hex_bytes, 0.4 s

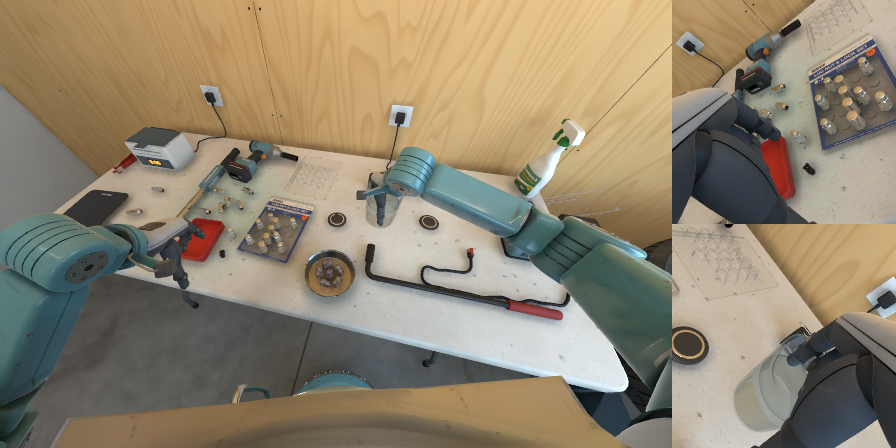R 112 452 421, 0 100 0, -6 0 100, 69, tips 15 -11 123, 15 103 124, 6 44 75. L -299 411 235, 0 100 0, 7 0 -100, 70, tips 15 11 123, 15 -104 124, 6 -44 74. Base. Head -4 52. Camera 637, 0 79 62, 100 0 0

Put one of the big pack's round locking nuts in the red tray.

4DC7667177FA804AE49648038CD80480771180580080080092D5C1A727F88036CE9458027338048048EF805800800800800800800800800
